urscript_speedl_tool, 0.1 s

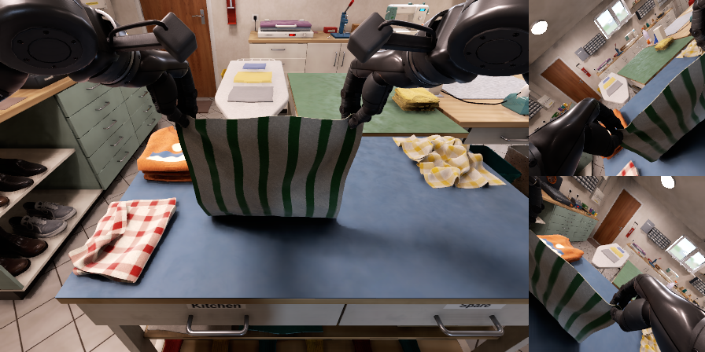R 141 172 372, -6 96 28, -19 -29 94, 0, tips 15 44 122, 21 57 125, 4 54 124, -13 51 122, -27 53 109. L -127 172 374, 6 96 28, -20 29 -94, 0, tips 14 -44 122, 21 -55 125, 4 -56 124, -12 -52 122, -27 -54 109. Base. Head 0 31. Camera 1329, 0 61 79, 100 0 0

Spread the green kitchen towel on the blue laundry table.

speedl(in_tool([0.012, -0.104, 0.082, 0.23, -0.01, 0.01]), a=5) # right
rq_move(255) # right
set_thumb([0.000, 0.000, 0.000]) # right
set_index([0.000, 0.000, 0.000]) # right
set_middle([0.000, 0.000, 0.000]) # right
set_ring([0.000, 0.000, 0.000]) # right
set_little([0.000, 0.000, 0.000]) # right
speedl(in_tool([0.015, 0.103, 0.079, -0.27, 0.00, -0.01]), a=5) # left
rq_move(255) # left
set_thumb([0.000, 0.000, 0.000]) # left
set_index([0.000, 0.000, 0.000]) # left
set_middle([0.000, 0.000, 0.000]) # left
set_ring([0.000, 0.000, 0.000]) # left
set_little([0.000, 0.000, 0.000]) # left
set_base([0.000, 0.000, 0.00])
set_head([0.00, 0.00])
